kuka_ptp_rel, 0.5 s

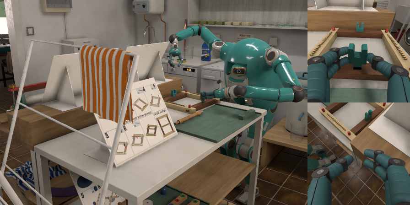R joints 92 134 -81 121 149 -55 20, 364 -379 193, 33 57 -75, 87 -50 0, 20, tips 0 -19 145, 12 18 146, -12 18 146. L joints 48 60 -34 111 -64 33 -148, 490 58 80, 24 -93 -27, -97 -24 -3, 31, tips 0 22 144, 12 -25 146, -12 -26 146. Torso joints 419. Base. Camera 1800 1362 577, -55 -78 -29, -82 58 0

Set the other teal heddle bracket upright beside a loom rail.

L: PTP_REL {A1 -0.03, A2 -0.64, A3 -0.83, A4 -0.72, A5 -1.03, A6 -0.07, A7 -0.52}
L: GRIP(15.9)
L: SET_thumb({thumb_x 0.0, thumb_y 1.0, thumb_z 1.0})
L: SET_middle({middle_x 0.0, middle_y 1.0, middle_z -1.0})
